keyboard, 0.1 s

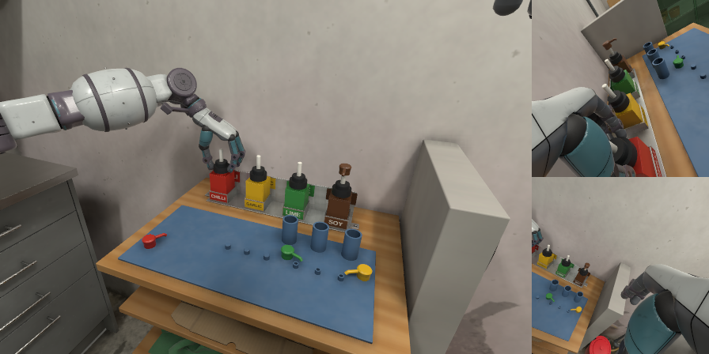R 174 -37 208, 0 100 0, 46 0 89, 119, tips 21 -14 152, 30 130 154, 6 130 155. L -125 354 794, 1 100 1, -99 1 11, 41, tips 22 -25 153, 31 -86 155, 6 -86 155. Camera 472, 1 44 90, 100 -2 0

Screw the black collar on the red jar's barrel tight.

L> a1 e5 x15
